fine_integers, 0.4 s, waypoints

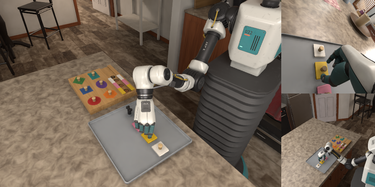R 584 -109 43, 0 0 -100, 69 73 0, 22, tips 15 21 124, 15 72 125, 7 44 74, -10 40 66, -21 39 59. Base. Camera 961 235 662, -53 -55 -64, -71 70 -1
58359,-10881,4307,-11617,-29164,-26,2170,1493,2106,12443,1464,7178,12549,669,4376,7421,-987,4024,6575,-2131,3876,5935,0,0,0

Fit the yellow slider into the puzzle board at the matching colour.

58459,-10886,2734,-11624,-29179,-34,1211,1500,2713,12447,1519,6275,12557,666,4379,7435,-999,4003,6537,-2103,3894,5861,-3,0,1
